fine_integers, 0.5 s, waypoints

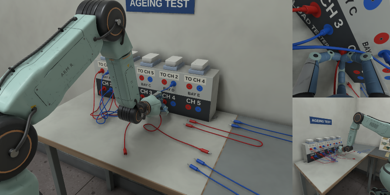R 642 79 54, 95 13 -30, 26 -84 47, 1, tips 0 -9 134, 4 3 131, -9 7 134. Base. Camera -153 -468 546, 71 56 -43, 61 -79 -3
64164,7880,5449,22357,7550,17078,57,0,-859,13356,379,345,13055,-901,655,13383,0,0,0

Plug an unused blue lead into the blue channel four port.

58812,7061,7789,22317,7557,17073,2695,0,-2102,13278,1867,1014,13278,-1827,1114,13227,-25,-1,5
